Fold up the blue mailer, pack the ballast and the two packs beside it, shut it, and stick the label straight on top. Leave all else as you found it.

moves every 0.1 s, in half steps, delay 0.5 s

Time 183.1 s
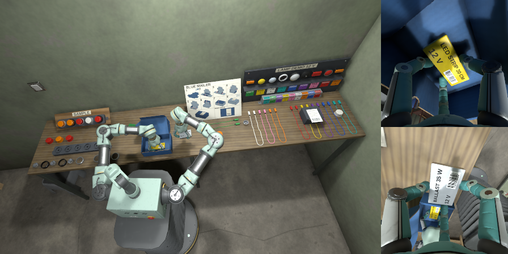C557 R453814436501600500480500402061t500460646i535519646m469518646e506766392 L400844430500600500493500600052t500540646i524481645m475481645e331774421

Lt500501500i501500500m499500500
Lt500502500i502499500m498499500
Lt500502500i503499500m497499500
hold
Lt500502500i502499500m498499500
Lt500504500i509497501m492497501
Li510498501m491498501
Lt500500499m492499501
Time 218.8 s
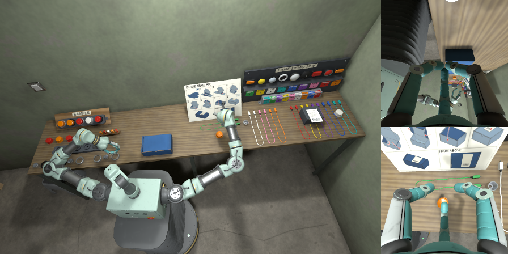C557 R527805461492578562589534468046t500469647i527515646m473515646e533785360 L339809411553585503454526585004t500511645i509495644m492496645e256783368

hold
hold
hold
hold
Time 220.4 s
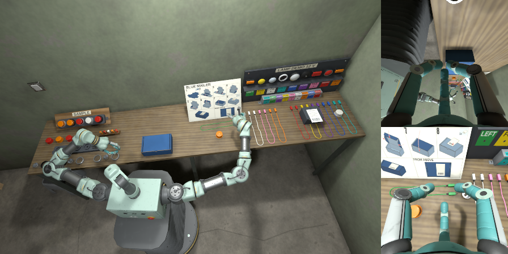C557 R547808461493564576589538476046t500469647i527515646m473515646e537791350 L339809411553585503453526584009t500513646i511494646m489494646e256784368

B502463499
B503457499
B503451500
B503446499
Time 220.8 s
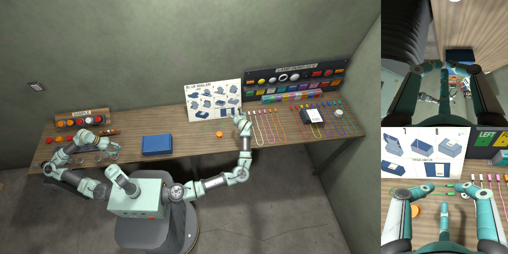C557 R549808461493564576589538476046t500469647i527515646m473515646e542791350 L342809411553585503454527584009t500513646i511494646m489494646e262784368

B503441499
B503437499
B504433499
B504430499
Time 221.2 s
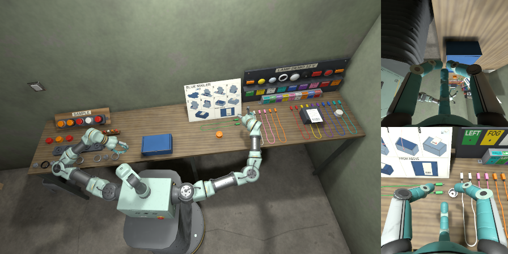C557 R566808461493564576589538476046t500469647i527515646m473515646e559791350 L359809411553585503454526585009t500513646i511494646m489494646e279784369

B504429499
B504428499
B504428499
B504428499
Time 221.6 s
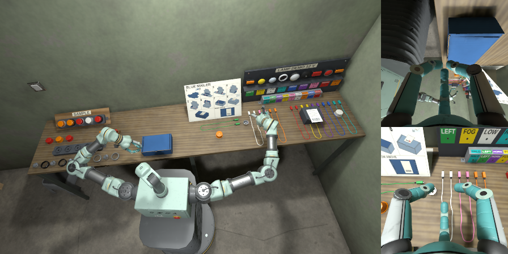C557 R592808461493564576589538476046t500469647i527515646m473515646e585791350 L384809411553585502454526585009t500513646i511494646m489494646e305784369

B504430499
B504432499
B503436499
B503440499
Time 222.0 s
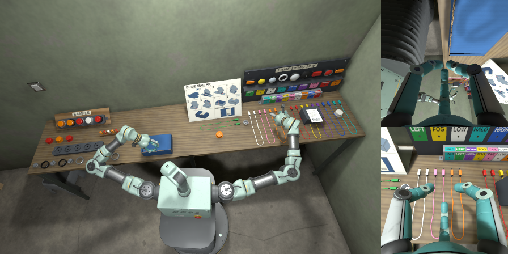C557 R623808460493564576589538476046t500469647i527515646m473515646e616791350 L415809412553585502454526585009t500513646i511494646m489494646e336784369

B503444499
B503449499
B502456500
B502462500
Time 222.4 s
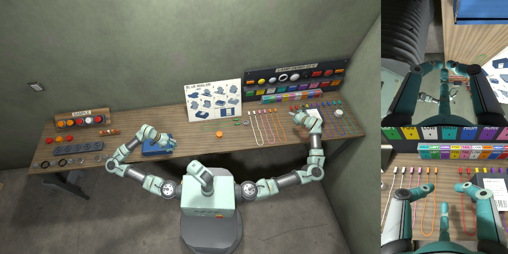C557 R653808460493564576589538475046t500469647i527515646m473515646e644791349 L444809412553585502454526585009t500513646i511494646m489494646e364784370

B502469500
B502476499
B501483499
B500491500
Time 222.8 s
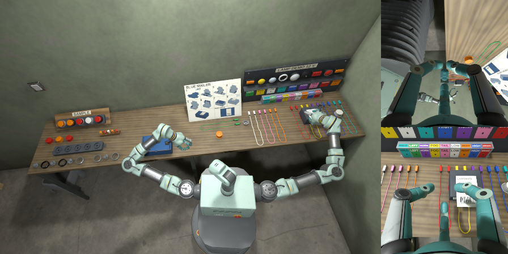C557 R676808459493564576589539475046t500469647i527515646m473515646e666791349 L468809412553585502454526585009t500513646i511494646m489494646e386784370

hold
hold
L496498498
hold
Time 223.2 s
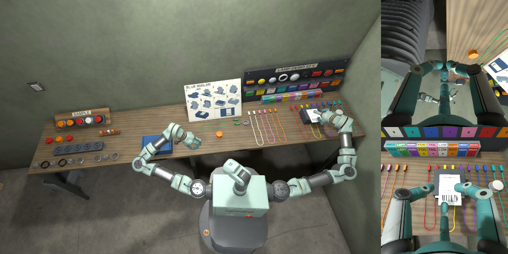C557 R688808459494564576589538475046t500469647i527515646m473515646e677791348 L480809412553585502455526585009t500513646i511494646m489494646e397784370

hold
hold
hold
hold
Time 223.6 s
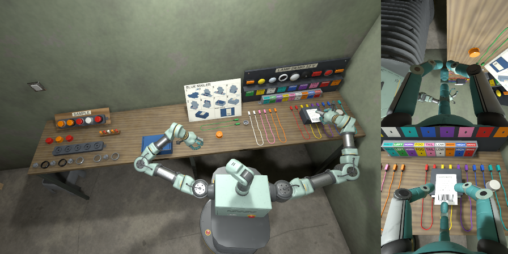C557 R689808459494564576589538475046t500469647i527515646m473515646e678791348 L480809412553585502455526585009t500513646i511494646m489494646e397784370

R503530482t500504500i497499500m503498500
R511562468t500503499m503498499
R515586465t500507498i492495497m509495497
R513582472t500504500i497498500m503498500
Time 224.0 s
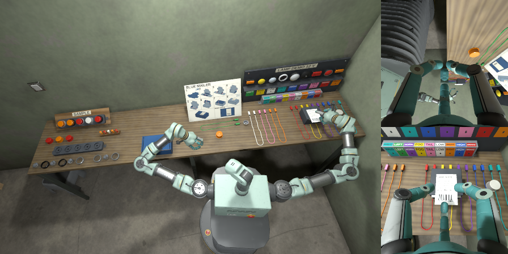C557 R689808459494564576589538475046t500469647i527515646m473515646e678791348 L481809412553585502455526585009t500513646i511494646m489494646e398783370

R507572487500502500500t500502500i497498500m502499500
R500560500t500506499i492496498m507496498
R496540514t500501500i499500500m501500500
R496520524t500505499i495497498m506497498
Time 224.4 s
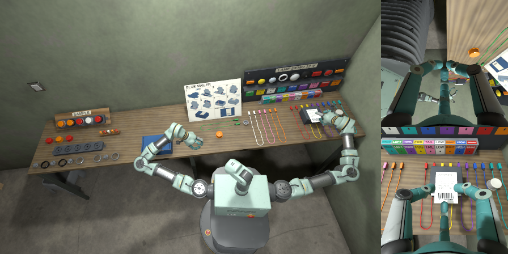C557 R690814457494564576589538475040t500472646i524514646m476514646e679793343 L481809412553585502455526585009t500513646i511494646m489494646e398783370

R495504532t500497501i504502502m496502502
R495498535t500501501i501500502m499500502
R496498524t500500501i500500501m500500501
R498500510i499499501m501500501
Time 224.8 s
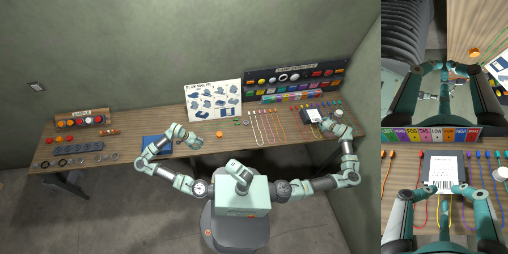C557 R692827455494564576589538474027t500478645i518510645m482510644e679795342 L481809412553585502455526585009t500513646i511494646m489494646e398783370

R500500497t500504500i497498500m503498500
R501502492i497498501m503498501
R500504490t500504500i495498500m504498500
R500506490t500504500i494498500m504498500
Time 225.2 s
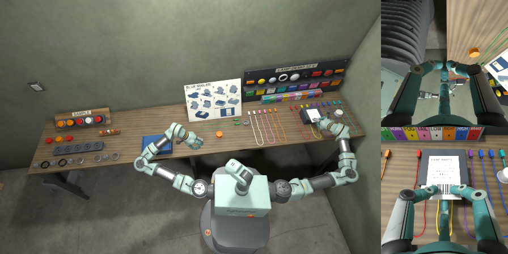C557 R691829460494565576589538474028t500478646i519511646m481511646e678796347 L481809412553585502455526585009t500513646i511494646m489494646e398783370

R500508490t500505500i493498499m505498500
R500510490t500506500i492498499m504498500
R500510490t500507499i492498499m504497500
Rt500508499i492498499m504497500
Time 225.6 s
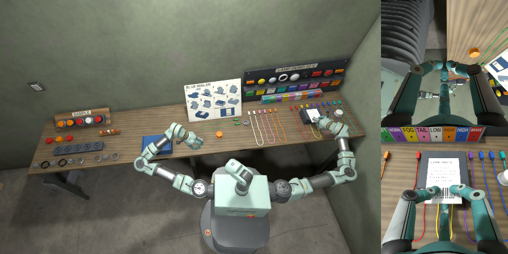C557 R691829460495564576589538474023t500481646i518509647m484509647e678796347 L481809412553585502455526585009t500513646i511494646m489494646e398783370

R501512492t500509498i491498498m505497499
Rt500510498i490497498m506496499
Rt500511497i490498498m502498498
Rt500512497i490498498
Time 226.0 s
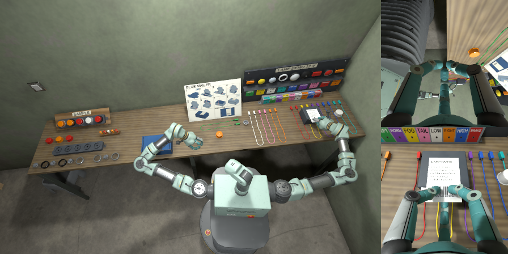C557 R691829460495563577589539475016t500482648i516506648m488507647e678796345 L481809412553585502455526585009t500513646i511494646m489494646e398783370

Rt500508496i492499497m505496497
Rt500512494i487495493m512493494
Rt500516491i481492488m518489490
Rt500519490i477490485m521488487
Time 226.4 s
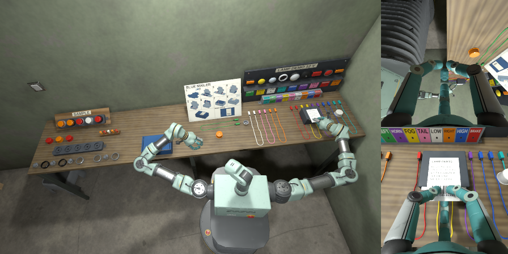C557 R691828459494563578589539475012t500484650i513504649m489507649e678796345 L480809412553585502455526585009t500513646i511494646m489494646e398783370

R502508493t500524486i476491482m528483479
R505498491t500527483i474490479m532481473
R507484489t500527483i474490479
R507470487
